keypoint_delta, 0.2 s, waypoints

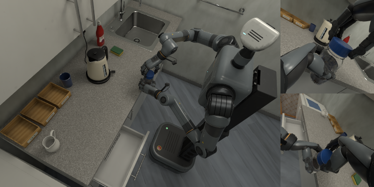R 170 854 742, 0 100 1, -94 1 -35, 57, tips 16 11 124, 27 83 125, 6 86 125, -15 78 121. L 169 943 745, 0 40 92, 100 -1 0, 67, tips 17 -6 125, 28 -92 126, 6 -87 125, -16 -89 121. Camera 1950, 10 82 56, 99 -12 0

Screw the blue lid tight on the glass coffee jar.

R500500500487500492513500507t504540489i498473495m500483497r500499500 L500499500486500500516500500t503465497i501517501m500512499r499507500
